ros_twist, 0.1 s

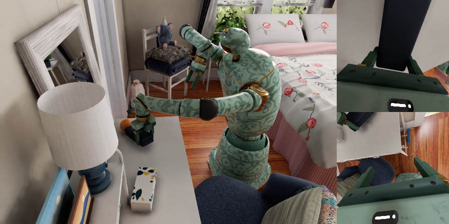R 419 4 219, 40 23 -89, 10 -97 -21, 110. L 682 277 62, -2 3 -100, -83 -56 0, 71. Camera 644 1112 797, -8 -82 -57, -100 9 1

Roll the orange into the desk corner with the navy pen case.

right_twist: {linear: {x: 0.000, y: 0.000, z: 0.000}, angular: {x: 0.00, y: 0.00, z: 0.00}}
right_gripper: {position: 0.110}
left_twist: {linear: {x: 0.000, y: 0.000, z: 0.000}, angular: {x: 0.00, y: 0.00, z: 0.00}}
left_gripper: {position: 0.062}
